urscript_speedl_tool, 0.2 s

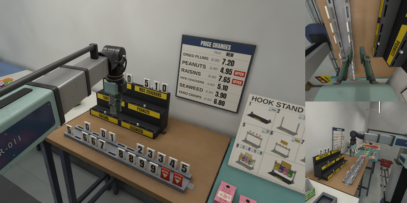R -130 446 768, 0 100 0, 50 0 87, 20. Base. Camera 612, 2 46 89, 100 -5 0

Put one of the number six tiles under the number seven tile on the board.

speedl(in_tool([0.086, -0.177, 0.141, 0.00, 0.00, 0.00]), a=5)
rq_move(202)
set_base([0.000, 0.000, 0.00])
